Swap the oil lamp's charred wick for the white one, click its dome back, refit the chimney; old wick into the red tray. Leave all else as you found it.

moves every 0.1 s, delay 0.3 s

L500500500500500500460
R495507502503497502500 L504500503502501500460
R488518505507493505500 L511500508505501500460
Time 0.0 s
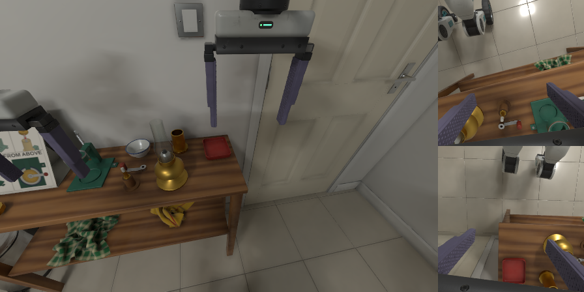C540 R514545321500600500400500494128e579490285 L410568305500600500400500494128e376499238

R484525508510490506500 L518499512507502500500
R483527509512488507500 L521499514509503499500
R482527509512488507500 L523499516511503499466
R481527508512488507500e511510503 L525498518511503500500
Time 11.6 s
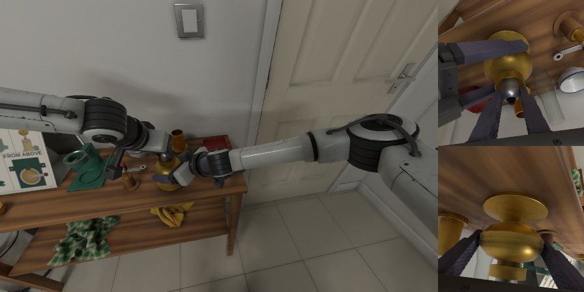C540 R452609349428554543449500414103e569545305 L455591348507582557401500512032e393505273

R500502500 L500477501
R500501500 L500478500
L500487500
R500500500
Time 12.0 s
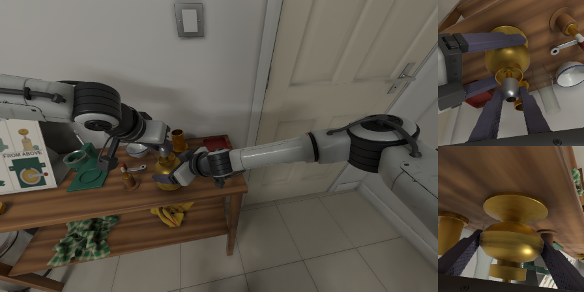C540 R452609349428554543449500414103e569545305 L455584348507582557401500512032e392503270

L500500500
hold
hold
hold
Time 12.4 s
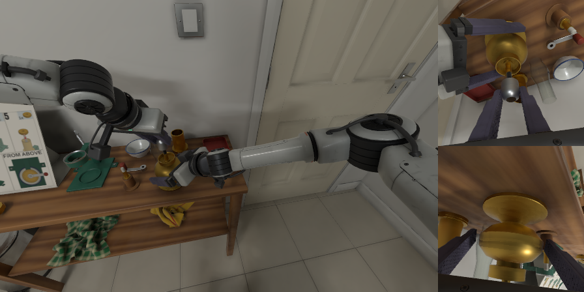C540 R452609349428554543449500414124e569544305 L455578348507582557401500512032e392500268

R501490500 L479491500
R501480500500500500460 L459482500
R500471499500500500460 L452478499
R501467498500500500460 L452479499e473512471
R502471500 L455480499e477514474
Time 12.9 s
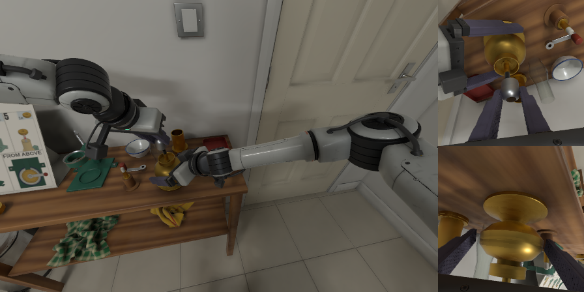C540 R452607349428554543449500414124e569543305 L452576348507582557401499512032e389501266

R500479500 L459482499
R500489499500499500460 L467485500
R500496499500500500460 L476489500
R500500501500500500460 L488495500
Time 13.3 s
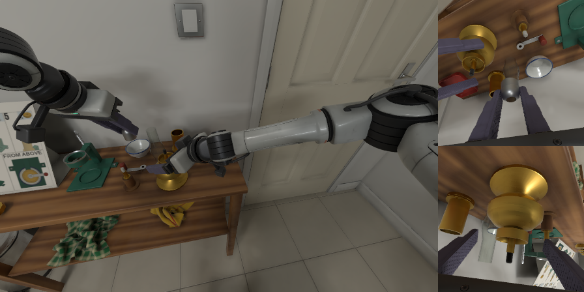C540 R453594349428554543449500414107e570531305 L431567348507582557401500513032e377506253

R499500500500500500462 L497499500
R500500500
hold
L500500500
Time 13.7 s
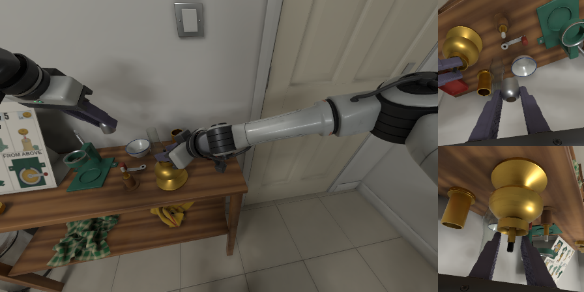C540 R452591348428555543449500414027e570528305 L420562348507582557401500512032e373508247

R500500500500500500497
R500500500500500500497
R500500500500500500497
R500500500500500500497
R500499500500500500505
R500491500
R500482500
R500472500
R502466502
